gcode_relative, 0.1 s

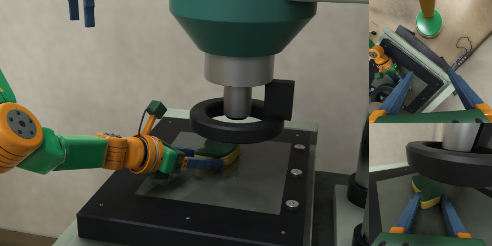R 492 -225 15, 93 15 -34, 15 -99 -2, 45. L 329 -12 270, 0 0 -100, 0 100 0, 80. Camera 24 -950 425, 46 81 -36, 87 -50 1

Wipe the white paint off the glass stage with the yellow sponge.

T1 G91 G1 X-2.8 Y3.0 Z-0.1 A0.0 B0.0 C0.0 S42.3
